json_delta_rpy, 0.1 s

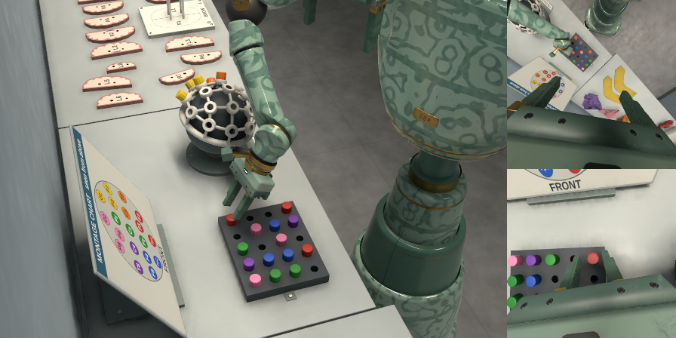R 445 -274 875, 46 -18 -87, -35 -94 0, 37. L 405 -74 1413, 0 0 -100, 0 100 0, 110. Base. Camera 1180 427 1959, -55 -48 -69, -67 74 2

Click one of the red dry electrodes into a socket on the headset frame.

{"right": {"position": {"x": 0.4, "y": 0.0, "z": -7.5}}}
